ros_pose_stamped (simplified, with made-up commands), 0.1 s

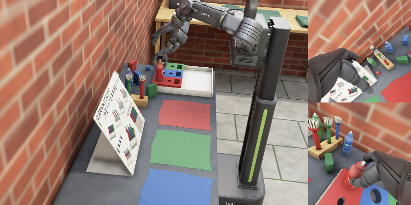R 505 28 134, -1 33 -94, 100 2 -1, 37, tips 14 14 105, 20 63 105, 5 64 105, -9 36 47, -18 35 43. L 454 315 387, 0 0 -100, -100 0 0, 81, tips 13 10 103, 18 -89 104, 3 -90 105, -11 -90 102, -24 -88 86. Base. Camera 292 1920 996, 11 -86 -50, -99 -15 4
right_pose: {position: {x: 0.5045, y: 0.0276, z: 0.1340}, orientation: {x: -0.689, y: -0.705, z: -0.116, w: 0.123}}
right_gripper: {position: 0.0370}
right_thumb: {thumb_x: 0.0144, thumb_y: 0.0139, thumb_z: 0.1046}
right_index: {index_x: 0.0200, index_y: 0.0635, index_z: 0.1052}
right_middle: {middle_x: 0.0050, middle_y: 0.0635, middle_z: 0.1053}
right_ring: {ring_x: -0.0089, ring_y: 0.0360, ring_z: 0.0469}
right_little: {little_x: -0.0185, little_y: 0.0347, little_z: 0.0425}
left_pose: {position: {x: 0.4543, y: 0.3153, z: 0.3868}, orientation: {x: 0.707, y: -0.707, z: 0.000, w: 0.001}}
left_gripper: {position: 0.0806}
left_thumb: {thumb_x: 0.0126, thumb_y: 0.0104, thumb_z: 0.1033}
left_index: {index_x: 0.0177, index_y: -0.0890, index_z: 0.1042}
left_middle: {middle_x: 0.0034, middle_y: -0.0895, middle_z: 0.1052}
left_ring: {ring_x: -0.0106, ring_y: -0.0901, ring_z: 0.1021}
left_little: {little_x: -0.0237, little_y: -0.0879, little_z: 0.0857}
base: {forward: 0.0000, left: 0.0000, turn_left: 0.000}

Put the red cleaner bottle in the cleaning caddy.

right_pose: {position: {x: 0.5037, y: 0.0279, z: 0.1264}, orientation: {x: -0.689, y: -0.705, z: -0.116, w: 0.123}}
right_gripper: {position: 0.0224}
right_thumb: {thumb_x: 0.0144, thumb_y: 0.0379, thumb_z: 0.0986}
right_index: {index_x: 0.0188, index_y: 0.0513, index_z: 0.1026}
right_middle: {middle_x: 0.0053, middle_y: 0.0516, middle_z: 0.1015}
right_ring: {ring_x: -0.0090, ring_y: 0.0362, ring_z: 0.0469}
right_little: {little_x: -0.0182, little_y: 0.0347, little_z: 0.0425}
left_pose: {position: {x: 0.4542, y: 0.3154, z: 0.3868}, orientation: {x: 0.707, y: -0.707, z: 0.000, w: 0.001}}
base: {forward: 0.0001, left: -0.0001, turn_left: 0.000}
